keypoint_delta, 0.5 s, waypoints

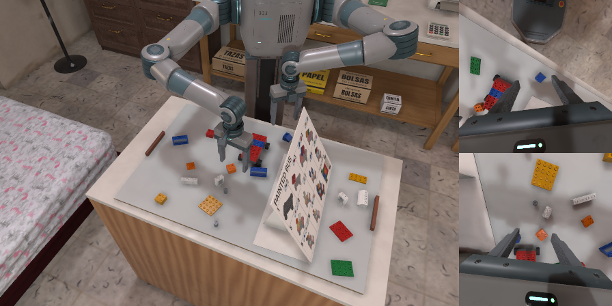R -4 928 767, 0 100 1, -85 0 53, 86. L 203 904 976, 1 100 0, 96 -1 27, 86. Base. Camera 1876, -2 75 66, 100 2 0

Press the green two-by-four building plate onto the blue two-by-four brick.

R427515386490500486507500510 L366511499459500558537498444 B500500500
